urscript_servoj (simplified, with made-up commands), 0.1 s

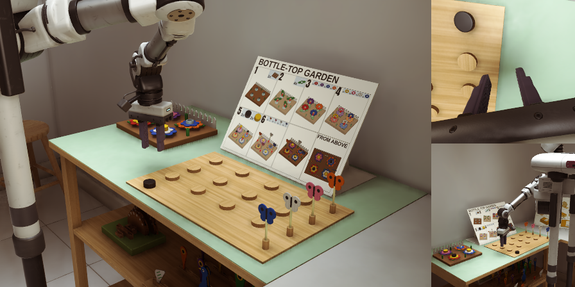R joints 67 107 -119 134 -98 58 56, 570 -56 81, 2 -1 -100, -15 99 -1, 39. Torso joints 680. Base. Camera -360 -993 601, 73 57 -37, 61 -79 0
servoj([1.1708, 1.8741, -2.0708, 2.3344, -1.7129, 1.0084, 0.9774])
rq_move(164)
set_torso([0.680])
set_base([0.000, 0.000, 0.0000])

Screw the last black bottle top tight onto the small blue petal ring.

servoj([1.3616, 1.8736, -2.0923, 2.4457, -1.7984, 1.0137, 0.6045])
set_torso([0.681])
